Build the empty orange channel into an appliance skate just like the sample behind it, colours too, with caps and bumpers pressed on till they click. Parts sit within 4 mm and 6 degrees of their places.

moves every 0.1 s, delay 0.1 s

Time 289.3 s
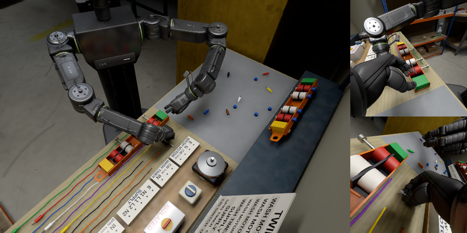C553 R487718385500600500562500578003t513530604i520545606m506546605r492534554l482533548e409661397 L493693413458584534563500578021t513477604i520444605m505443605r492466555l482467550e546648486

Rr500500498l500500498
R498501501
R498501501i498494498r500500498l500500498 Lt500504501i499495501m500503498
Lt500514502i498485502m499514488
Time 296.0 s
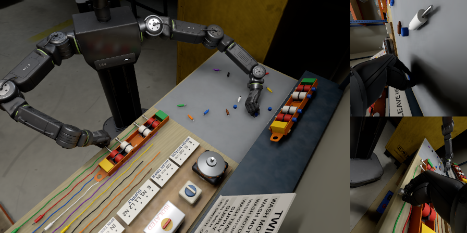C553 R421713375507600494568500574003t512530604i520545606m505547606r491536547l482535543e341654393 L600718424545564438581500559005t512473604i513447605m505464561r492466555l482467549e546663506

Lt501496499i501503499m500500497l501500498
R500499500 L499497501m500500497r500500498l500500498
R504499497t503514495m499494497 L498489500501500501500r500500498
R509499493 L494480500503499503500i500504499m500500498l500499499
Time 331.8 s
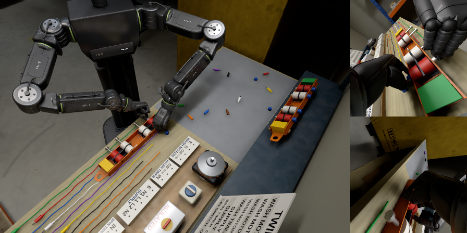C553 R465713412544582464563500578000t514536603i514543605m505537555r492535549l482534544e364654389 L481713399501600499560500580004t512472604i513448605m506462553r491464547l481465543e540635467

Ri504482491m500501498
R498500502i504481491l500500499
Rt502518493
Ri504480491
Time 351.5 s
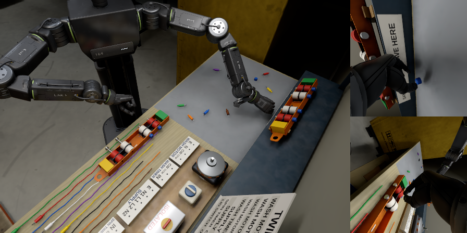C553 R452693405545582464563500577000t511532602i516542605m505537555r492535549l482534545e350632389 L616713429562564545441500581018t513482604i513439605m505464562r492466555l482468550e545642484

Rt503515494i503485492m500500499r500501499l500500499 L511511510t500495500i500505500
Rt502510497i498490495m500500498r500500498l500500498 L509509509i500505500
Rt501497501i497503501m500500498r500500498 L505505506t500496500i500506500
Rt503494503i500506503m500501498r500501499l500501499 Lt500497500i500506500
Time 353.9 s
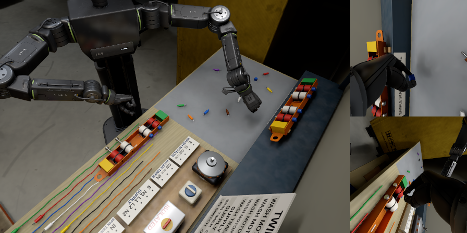C553 R452693405545582464563500577000t510532602i516541605m505537555r492535549l482535544e350632389 L585703419542585532467481593006t513474604i513450606m505462553r491465548l482466544e547633495

Rt502515495i502486493m500500501r499500500 L426495471501514524500e499495484
Rt502517494i502485492m500500498r500501499l500501499 L426497472501513524500e498496480
Rt502507498i501494497r500501498l501501498 L427498471500513524500e497497476
Rt504498501i502503501r500501498 L427499471500514524500e497501473
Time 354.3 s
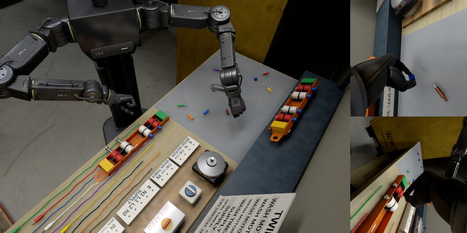C553 R452693405545582464563500577000t507537601i515534602m505537555r492535549l482534545e350632389 L563702409524593528487474596006t513474604i513450606m505462553r491464547l482465543e547632490

Rr500500499 L427500471500514524500e495503471
Rm500500501r500500501l500500501 L427501471500514523500e493506467
Rt502498501m500500502r500499502l500499502 L427503471500513523500e491509464
Ri500502501 L427504471500513524500e489511462
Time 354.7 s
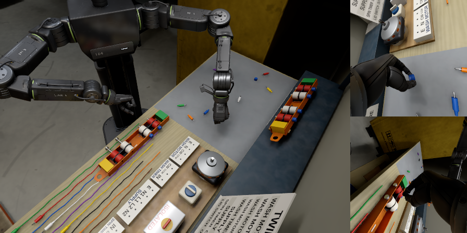C553 R452693405545582464563500577000t508536601i517538604m505537555r492536549l482535544e350632389 L540702400505596526508473596006t513474604i513450606m505462553r491464547l482465543e545633481

Rm500500502 L427505471500514524500
Rr500500501 L427506471500514524500
L427508471500514524500
Rt502498501 L426509470500513524500
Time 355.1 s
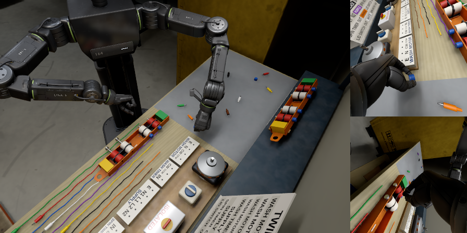C553 R452693405545582464563500577000t508536601i517538604m505537557r492535550l482534545e350632389 L517704390485595528528477593006t513474604i513450606m505462553r491464547l482465543e541638469

L427510470500513523500e472530456
L427512470500513523500e466534454
L427515471500513523500e460536454
Rl500500501 L429519472500513523500e452540455
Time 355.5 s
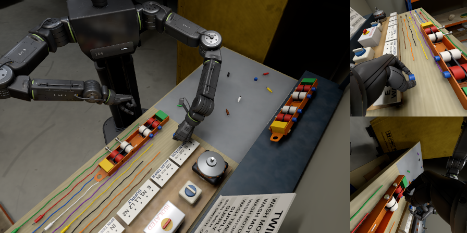C553 R452693404545582464563500577000t508535602i517538604m505537557r492535551l482534545e350632389 L494707381467589532546486587006t513474604i513450606m505462553r491464547l482465543e531647455

L434523474500512522500t500492498i501510497e445541457
L449527481500510518500t500497499i500503499e447537465
L467528489500506513500t500501500i500499500
L483522495t500501500i500499500
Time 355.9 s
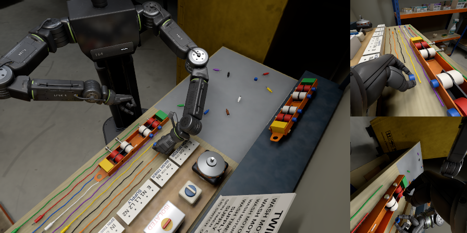C553 R452693404545582464563500577000t508535602i517538604m505537557r492535551l482534546e350632389 L475714373453579538560497580007t513475604i513449606m505462553r491464547l482465543e516659444

L492512499499501503500t500502500i500498500
L497505501t500502500i500498500
Lt500506500i499492500m500500501r500501501l500500501
Lt500508500i500489499m500500502r500500503l501502502
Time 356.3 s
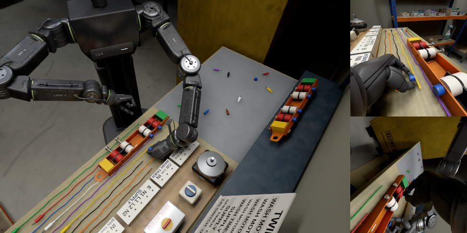C553 R452693405545582464563500577000t508535602i517538604m505537557r492535551l482534546e350632389 L472718372450577539561500579009t513477604i513448606m505462553r491464547l482465543e513661442

Lt499509500i499488499m500501506r500502505l500502504
Lt498508500i499489500m500500505r500501503l500501503
Lm500500505r500502503l500500502
Lt498500501i499496501m500500505r500501504l501500504
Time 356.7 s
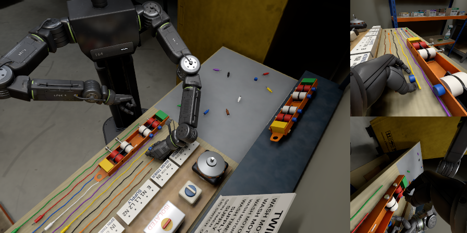C553 R451693404545582464563500577000t508535602i517538604m505537557r492535551l482534546e350632389 L472718372450577539561500579020t514483604i513439604m505463558r492466551l482467547e513661442

Lt499493500i500503501m500501503r500500503l501500503
L500500501t499488498i500508499m500501499r500499499l500499500
L499492501t500486497i501511498r500500497l500500498
L500482503t500489498i501511498m500500497r500500498l501500498
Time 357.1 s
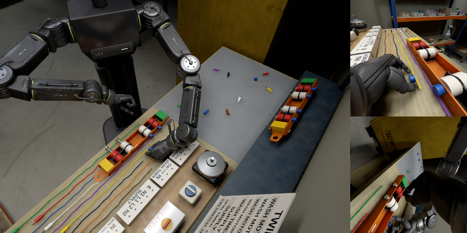C553 R452693404545582464563500577000t508535602i517538604m505537557r492535551l482534546e350632389 L472718372450577538561500579011t514476603i513442605m505464560r492466553l482467549e513661442

L502469508t499507502i499496502m500500502r500500502l500501502
L507461515t499510502i499493502m500500502r500501502l500501502
L513462526t499511501i499493501r500500502
L513472524t500504500i500498500m500500502r500500502l500500501
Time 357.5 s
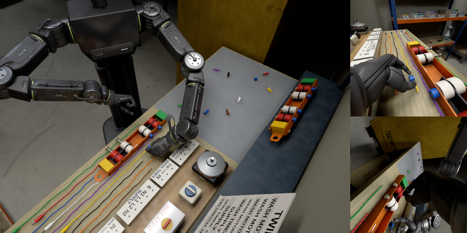C553 R452693404545582464563500577000t508535602i517538604m505537557r492535551l482534546e350632389 L473709374450578538561500579015t513480604i513441606m505464561r492467554l482468549e521656447

Lt500499500e516490512
Lt500498500i500501500r500500501
hold
hold
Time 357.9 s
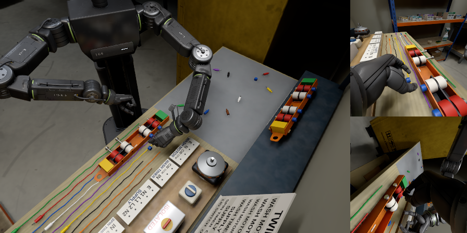C553 R452693405545582464563500577000t508535602i517538604m505537557r492535551l482534546e350632389 L476704379450578538561500579017t513481604i513440606m505464562r492466556l482468550e526654451

hold
L503495508
L506491513
L507489516500500501500
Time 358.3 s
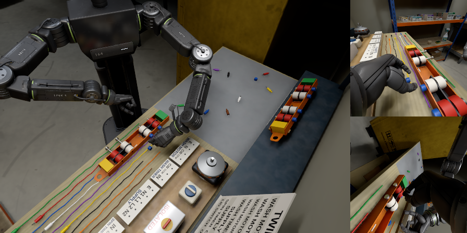C553 R452693404545582464563500577000t508535602i517538604m505537557r492535551l482534546e350632389 L476703380450578538561500579017t513481604i513440606m505464562r492466556l482468550e527653452

Rt503499501 L509489518
L515487529
L523484542
L529482553
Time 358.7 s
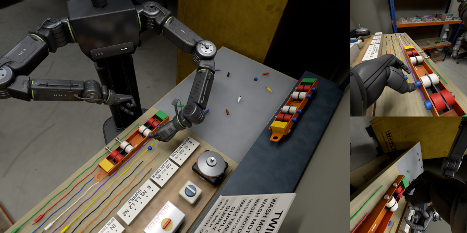C553 R452693404545582464563500577000t508535602i517539604m505537557r492535551l482534546e350632389 L480700386449577538561500579017t513481604i513440606m505464562r492466556l482468550e534651460

L531481556e530485552
L526483549501501500500
L520486538
L512491524
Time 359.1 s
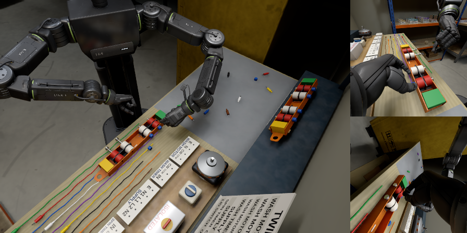C553 R452693405545582464563500577000t508536602i517539604m505537557r492535551l482534546e350632389 L489694402450577538561500580017t513481604i513440606m505464562r492466556l482468550e542647475

hold
Rt502498500
hold
hold
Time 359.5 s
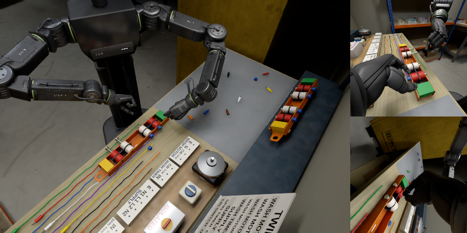C553 R452693404545582464563500577000t508535602i517539604m505537557r492535551l482534546e350632389 L491693407450577539561500579017t513481604i513440606m505464562r492466556l482468550e543646478

hold
R505502492503500504500 L499499501
R511504481506500508500t502495502i499505502m500500501r500499501
R520506469509500512500t502488502i498515503m500499504r500500502l500500501
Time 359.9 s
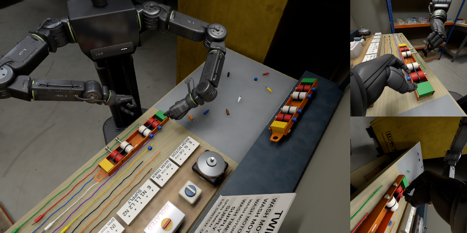C553 R453694402542584466563500577000t509534602i517540605m505537557r492535551l482534546e352630389 L491693407450577539561500579017t513481604i513440606m505464562r492466556l482468550e543646478

R526506461512500514500t502484502i498521502m500500505r500501503l500500502
R529505457514500516500i498518501m500500504r500500503l500500502
R530506456515500517500i498510499 L497500500t500498500i500504500
R530507456515500517500t501498500i499503498l500500501e562517498 L488501498497500496500t500495500i500506500
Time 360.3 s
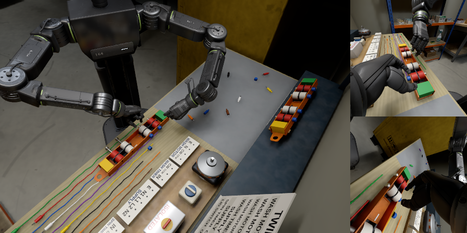C553 R461697389526594478563501577017t511519604i514561607m505537562r492535554l482534548e366634386 L491693407450577539561500579016t513481604i513440606m505464562r492466556l482468550e543646478

R530511457515500517500r500499501e569517503 L476504495494500492500i500506500
R527517460514500517500i499499499 L462505493490500488500t500496500i500507500
R523524466513500516500i499500500l501499501 L452507491487500484500t500496500i501507500
R515526478510500512500t501501501i499499500 L445507490485501482500t500496500i501507500
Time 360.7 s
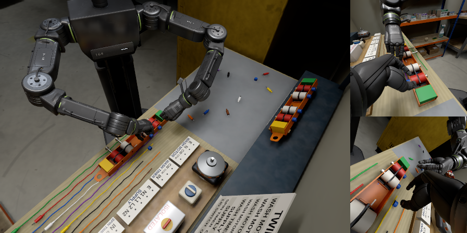C553 R469702376508600494563500578017t511518604i513560605m505537562r492534555l482533549e388640388 L482695404459585533561499579007t513475604i513449606m505464563r492466556l482468550e542645475

R508525489507501509500 L442507490484501481500t500496500i501507500e489486468
R502518497 L440506490484501481500t500496500i501507499e484482460
L439506490484501481500t500496500e479483455
R498504500 L440507490484501482500t500495500i500503499
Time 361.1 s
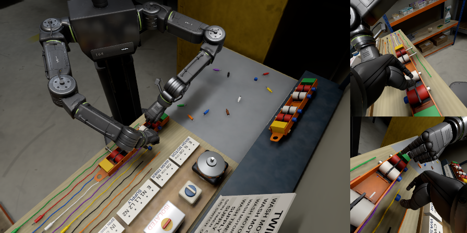C553 R472708374500600501563499577016t512519605i513560605m505537562r492534555l482533550e399646392 L465698400479596518562499579000t513471604i514457605m505464563r492466556l482468550e538640464

L440508489484501482500t500495500
L441509488483501481500t500495500
L441510488483500481500
L442511487483500481500t500494498i501506498m500500499r500500499
